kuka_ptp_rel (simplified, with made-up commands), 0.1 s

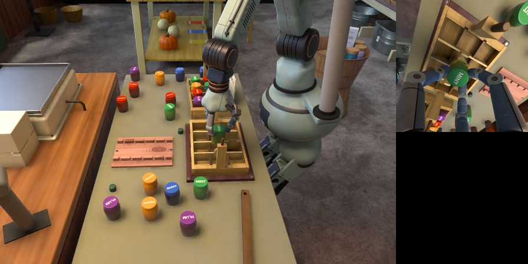R joints -45 18 114 -9 43 52, 291 304 119, -1 -1 -100, 100 0 -1, 34, tips 0 -35 147, 17 11 148, -17 11 148. Torso joints 268. Base. Camera 388 1062 715, -4 -78 -63, -100 4 1

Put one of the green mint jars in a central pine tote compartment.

PTP_REL {A1 -0.03, A2 0.23, A3 0.06, A4 -0.06, A5 -0.29, A6 0.10}
GRIP(19.4)
